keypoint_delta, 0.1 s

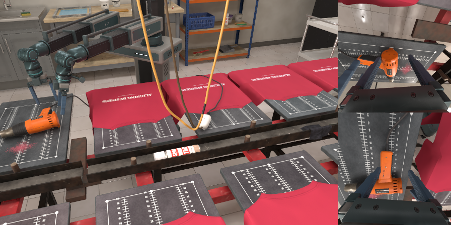R -634 637 1096, 10 99 -3, 96 -9 25, 80. L -526 627 1006, -27 95 -14, 47 0 -88, 80. Camera 741, -1 55 83, 100 2 0

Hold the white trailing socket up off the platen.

R530499501501499485501501485 L551501503511502503501501497
